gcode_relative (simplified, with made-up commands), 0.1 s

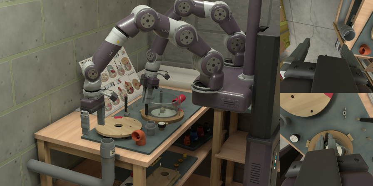R 434 -1 111, 11 19 -98, 87 -49 0, 14. L 398 504 179, 0 0 -100, 0 -100 0, 94. Base. Camera -494 1801 876, 44 -83 -34, -88 -47 0

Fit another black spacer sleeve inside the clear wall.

T1 G91 G1 X-0.3 Y-0.4 Z-2.4 A0.0 B0.0 C0.0 S0.0
